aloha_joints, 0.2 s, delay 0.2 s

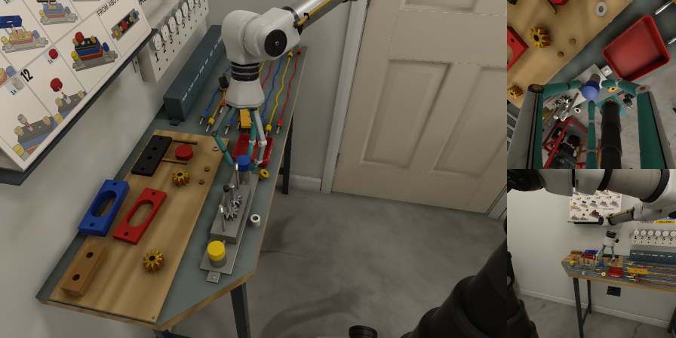R joints 65 67 -87 114 82 -65 -155, 481 -280 65, 0 26 -97, -93 -34 -9, 47, tips 0 -30 199, 26 15 199, -26 15 199. Torso joints 503. Base. Camera 314 303 663, 17 -67 -72, -98 -21 -3
[1.129, 1.166, -1.521, 1.992, 1.439, -1.129, -2.707, 0.27, 0.000, -0.030, 0.199, 0.026, 0.015, 0.199, -0.026, 0.015, 0.199, 0.503, 0.000, 0.000, 0.000]

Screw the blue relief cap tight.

[1.127, 1.163, -1.519, 1.986, 1.444, -1.132, -2.930, 0.27, 0.000, -0.030, 0.199, 0.026, 0.015, 0.199, -0.026, 0.015, 0.199, 0.503, 0.000, 0.000, 0.000]
